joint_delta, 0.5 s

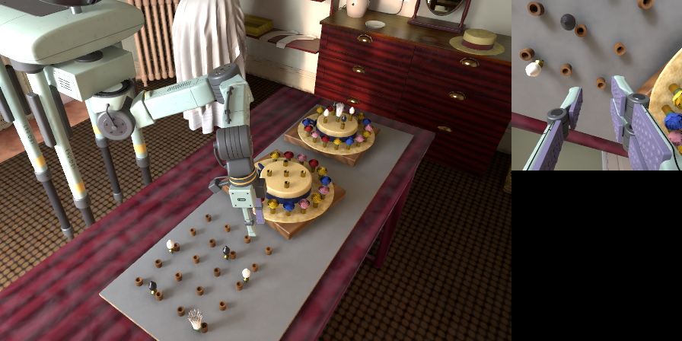R joints -40 108 84 93 -99 -94 -78, 779 -62 936, 15 8 -99, -41 91 1, 31. Torso joints 602. Base. Camera 1152 -604 1639, -44 64 -63, 82 57 1

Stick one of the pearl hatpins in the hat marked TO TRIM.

R636484538392527510494500 B500500500
